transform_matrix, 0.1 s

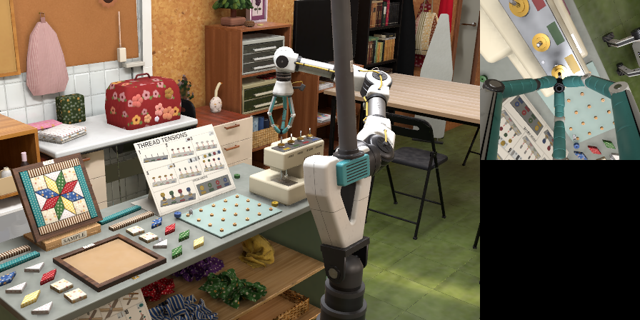R 594 -382 1063, 0 0 -100, -51 86 0, 10, tips 0 -12 199, 9 6 199, -11 5 200. Base. Camera -893 1388 1717, 66 -68 -32, -71 -70 1
matrix: -0.862 -0.507 -0.003 0.594 -0.507 0.862 0.000 -0.382 0.003 0.002 -1.000 1.063; gripper: 0.010; thumb: 0.000 -0.012 0.199; index: 0.009 0.006 0.199; middle: -0.011 0.005 0.200
base: 0.000 0.000 0.000

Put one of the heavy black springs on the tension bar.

matrix: -0.861 -0.508 -0.003 0.594 -0.508 0.861 0.001 -0.380 0.002 0.002 -1.000 1.056; gripper: 0.000; thumb: 0.000 -0.003 0.196; index: -0.006 0.000 0.193; middle: 0.005 -0.003 0.193
